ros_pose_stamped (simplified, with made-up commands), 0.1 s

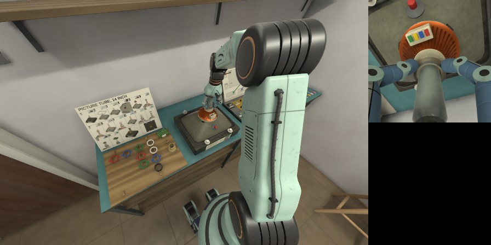R 456 -213 239, 0 1 -100, 76 65 1, 37, tips 0 -26 145, 23 13 145, -24 14 145. Base. Camera 42 175 739, 56 -29 -77, -46 -89 0
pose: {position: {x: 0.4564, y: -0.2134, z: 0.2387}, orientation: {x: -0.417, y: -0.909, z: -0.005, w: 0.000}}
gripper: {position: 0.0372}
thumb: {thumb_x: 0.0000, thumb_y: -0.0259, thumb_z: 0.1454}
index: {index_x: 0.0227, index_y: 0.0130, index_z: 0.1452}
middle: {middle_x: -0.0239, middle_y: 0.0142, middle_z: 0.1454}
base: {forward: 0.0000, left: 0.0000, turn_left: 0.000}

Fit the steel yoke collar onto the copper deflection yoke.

pose: {position: {x: 0.4564, y: -0.2135, z: 0.2307}, orientation: {x: -0.417, y: -0.909, z: 0.002, w: -0.001}}
gripper: {position: 0.0227}
thumb: {thumb_x: 0.0000, thumb_y: 0.0048, thumb_z: 0.1287}
index: {index_x: -0.0133, index_y: -0.0070, index_z: 0.1202}
middle: {middle_x: 0.0121, middle_y: -0.0109, middle_z: 0.1185}
